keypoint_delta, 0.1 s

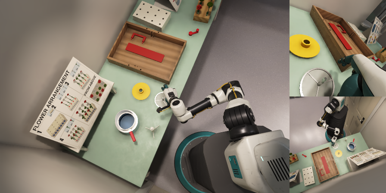R 3 1359 407, -10 99 11, -26 -13 96, 96, tips 16 -16 122, 24 110 123, 6 111 124, -11 42 80, -22 44 85. Base. Camera 1436, -10 95 29, 99 10 0

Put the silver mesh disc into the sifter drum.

R500500500t499503501i500496502m500495502r501497490l501494479 B500500500
